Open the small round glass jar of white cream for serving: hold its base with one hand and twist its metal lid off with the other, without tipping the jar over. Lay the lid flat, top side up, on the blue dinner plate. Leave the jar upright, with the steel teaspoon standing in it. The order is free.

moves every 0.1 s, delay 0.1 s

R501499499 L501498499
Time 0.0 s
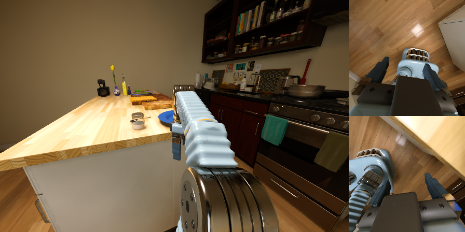C518 R507572352500600500542500591094e514541278 L374562228500600500542500591094e427544186

R501496499 L501496499
R501489499e500491500 L501489499e500491500
R500480500e500482500 L501481499e500482500
R501473500e500475501 L500473500e499476501
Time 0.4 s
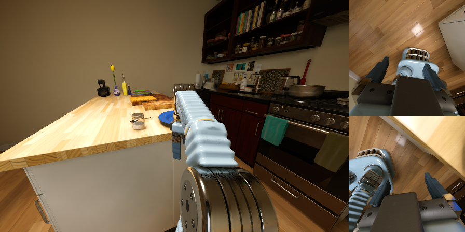C518 R507571352500600500542500591094e514541278 L374561228500600500542500591094e427544186

R501471499e500475502 L500471500e500475503
R501470499e500475501 L500470500e501475504
R500472499e500475500 L501472499e502475501
R500477500e500475499 L501476499e500475497
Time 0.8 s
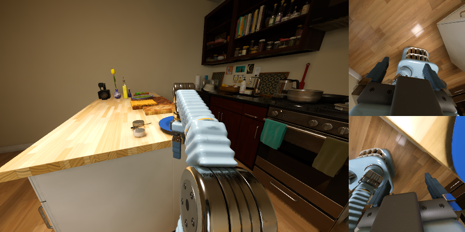C518 R507570352500600500542500591094e514541278 L374560228500600500542500591094e427544187

R500485500e500480498 L501485499e500480494
hold
hold
hold
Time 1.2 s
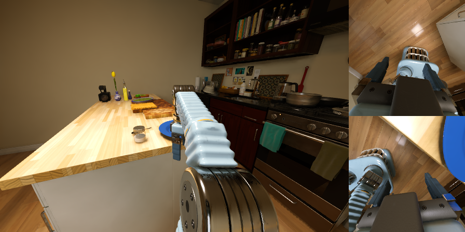C518 R507572352500600500542500591094e514541278 L374562228500600500542500591094e427544185

R501498499
hold
R501498499500500500484 L502498501501500501500
R497496500501501502500 L509498510502503504500
R493495502502503503500 L519498521504506508500
